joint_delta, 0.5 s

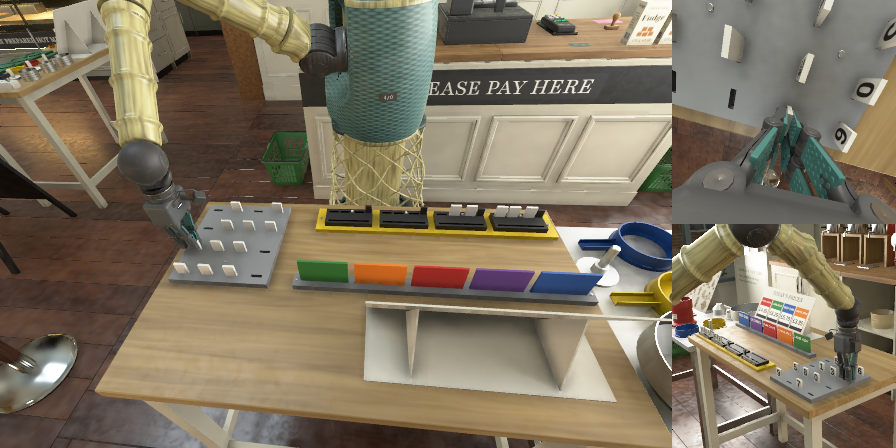R joints 146 46 1 99 -51 -51 106, 683 -562 847, -1 0 -100, 99 -12 -1, 5. Torso joints 545. Base. Camera 1239 -171 1408, -72 -2 -69, 2 100 -6

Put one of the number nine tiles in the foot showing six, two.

R514497496502506491497495 B500500500
